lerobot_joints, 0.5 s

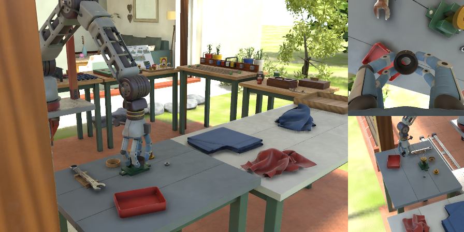R joints -9 50 89 0 40 -106, 807 96 116, 0 0 -100, -42 91 0, 39, tips 19 -28 146, 18 27 146, -18 27 146, -18 -27 146. Torso joints 556. Camera 1692 -491 590, -73 62 -29, 65 76 0
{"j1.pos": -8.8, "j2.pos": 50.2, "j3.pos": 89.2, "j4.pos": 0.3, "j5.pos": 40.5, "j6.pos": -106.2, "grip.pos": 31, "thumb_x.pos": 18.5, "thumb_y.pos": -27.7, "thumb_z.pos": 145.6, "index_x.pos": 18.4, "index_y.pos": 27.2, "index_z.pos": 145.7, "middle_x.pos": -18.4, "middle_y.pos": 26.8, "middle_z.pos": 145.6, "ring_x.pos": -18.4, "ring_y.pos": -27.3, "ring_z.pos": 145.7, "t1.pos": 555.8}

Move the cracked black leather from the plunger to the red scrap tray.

{"j1.pos": -3.9, "j2.pos": 62.5, "j3.pos": 70.0, "j4.pos": 0.3, "j5.pos": 47.0, "j6.pos": -77.2, "grip.pos": 19, "thumb_x.pos": 18.3, "thumb_y.pos": -21.8, "thumb_z.pos": 144.2, "index_x.pos": 18.4, "index_y.pos": 18.2, "index_z.pos": 143.5, "middle_x.pos": -18.4, "middle_y.pos": 17.9, "middle_z.pos": 143.6, "ring_x.pos": -18.4, "ring_y.pos": -18.3, "ring_z.pos": 143.2, "t1.pos": 555.8}
